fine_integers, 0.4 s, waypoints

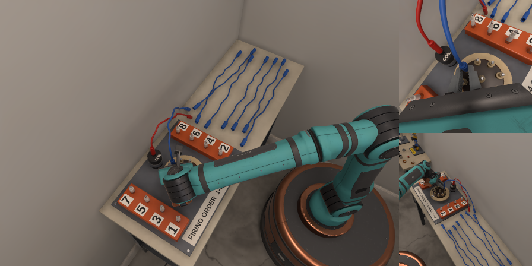R 774 104 107, 27 -60 -76, -91 -41 0, 15. Camera 625 523 1014, 8 -53 -84, -98 -17 2
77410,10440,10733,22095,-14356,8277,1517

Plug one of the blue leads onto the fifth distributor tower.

77502,10193,9008,22183,-14401,8069,0
